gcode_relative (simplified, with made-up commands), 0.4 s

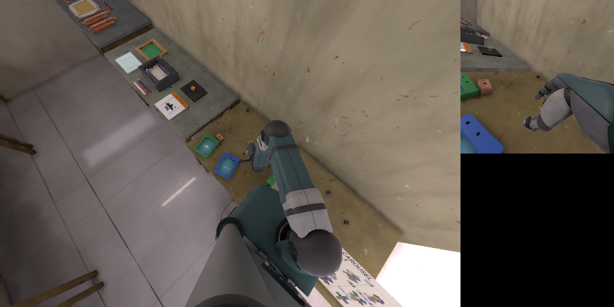R 360 406 921, 1 46 -89, 87 44 24, 29, tips 15 16 124, 15 77 126, 7 44 74. Base. Camera -18 210 1901, 27 24 -93, 66 -75 0

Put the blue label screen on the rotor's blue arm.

G91 G1 X-47.3 Y33.9 Z17.6 A9.4 B12.5 C-3.7 S29.6
